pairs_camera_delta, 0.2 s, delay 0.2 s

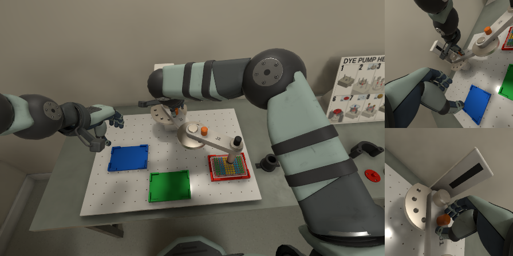R -64 -67 670, 0 59 81, 9 -80 59, 34, tips 12 16 104, 17 63 105, 3 63 105, -10 63 103. L -207 14 474, -1 59 81, -26 78 -57, 44, tips 13 -11 104, 18 -68 105, 4 -68 105, -11 -68 103. Base. Head -6 53. Camera 652, 0 -60 -80

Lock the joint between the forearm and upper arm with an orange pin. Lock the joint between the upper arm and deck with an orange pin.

R: position x=+3 y=-20 z=-29 grip=-1 thumb thumb_x=+0 thumb_y=-1 thumb_z=+0 index index_x=+0 index_y=+0 index_z=+0 middle middle_x=+0 middle_y=+0 middle_z=+0 ring ring_x=+0 ring_y=+0 ring_z=+0 | L: position x=+0 y=+0 z=+0 grip=+1 thumb thumb_x=+0 thumb_y=-1 thumb_z=+0 index index_x=+0 index_y=-1 index_z=+0 ring ring_x=+0 ring_y=+0 ring_z=+0 | base forward=+0 left=+0 turn_left=+0.0
